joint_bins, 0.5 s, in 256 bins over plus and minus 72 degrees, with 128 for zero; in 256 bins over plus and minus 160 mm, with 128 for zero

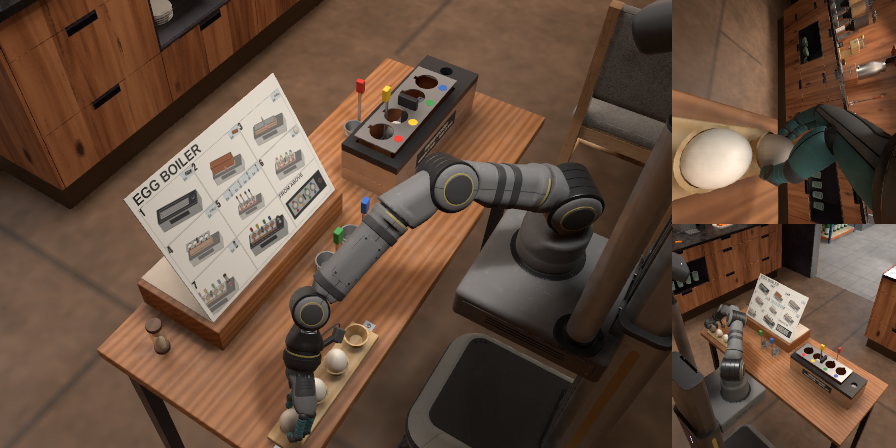R joints -40 63 31 65 15 34 -104, 304 553 54, 26 26 -93, -71 70 0, 44, tips 12 10 105, 18 66 105, 4 67 105. Torso joints 548. Base. Camera -34 925 1180, 35 -54 -77, -84 -54 -1

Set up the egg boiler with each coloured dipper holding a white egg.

128 128 128 128 128 128 128 68 129 138 127 128 121 128 128 122 127 128 128 128 128
